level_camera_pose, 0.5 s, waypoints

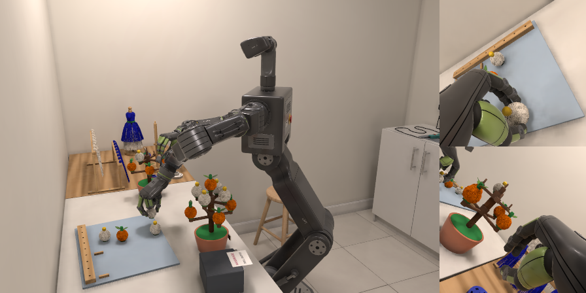R -290 579 1773, -43 78 -45, -40 -61 -68, 20, tips 15 29 124, 24 64 126, 7 65 125, -10 40 66, -22 39 60. L -273 656 1298, -1 100 1, 83 0 56, 30, tips 15 -22 124, 24 -67 125, 6 -67 125, -10 -40 58, -21 -40 53. Base. Camera 721, 0 29 96, 100 1 0
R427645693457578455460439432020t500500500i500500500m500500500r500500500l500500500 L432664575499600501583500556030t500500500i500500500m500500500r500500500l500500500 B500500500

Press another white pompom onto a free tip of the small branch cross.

R427645694457578455460439432020t500499500i500499500 L426643593500600501582500557017t501481495i499509498m500510497r499498498l500499499
